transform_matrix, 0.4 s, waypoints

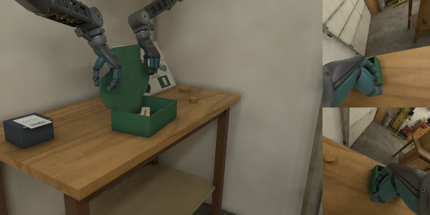R 123 -164 187, 27 -7 -96, -94 18 -28, 25, tips 15 25 125, 21 64 126, 4 66 126, -13 68 121. L 77 158 185, 25 14 -96, 83 47 28, 28, tips 15 -24 124, 21 -67 126, 4 -67 126, -13 -68 121. Base. Camera -665 870 419, 55 -78 -30, -82 -57 1
right matrix: -0.192 -0.944 0.269 0.123 -0.981 0.181 -0.066 -0.164 0.014 -0.277 -0.961 0.187; gripper: 0.025; thumb: 0.015 0.025 0.125; index: 0.021 0.064 0.126; middle: 0.004 0.066 0.126; ring: -0.013 0.068 0.121
left matrix: -0.495 0.833 0.245 0.077 0.869 0.474 0.144 0.158 0.004 0.284 -0.959 0.185; gripper: 0.028; thumb: 0.015 -0.024 0.124; index: 0.021 -0.067 0.126; middle: 0.004 -0.067 0.126; ring: -0.013 -0.068 0.121
base: 0.000 0.000 0.000

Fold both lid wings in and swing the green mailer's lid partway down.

right matrix: -0.192 -0.948 0.255 0.117 -0.981 0.182 -0.061 -0.163 0.011 -0.262 -0.965 0.187; gripper: 0.008; thumb: 0.015 0.032 0.124; index: 0.021 0.053 0.125; middle: 0.004 0.056 0.125; ring: -0.013 0.060 0.121
left matrix: -0.495 0.839 0.228 0.071 0.869 0.477 0.132 0.156 0.002 0.263 -0.965 0.185; gripper: 0.013; thumb: 0.015 -0.030 0.124; index: 0.021 -0.058 0.126; middle: 0.004 -0.057 0.126; ring: -0.013 -0.062 0.121
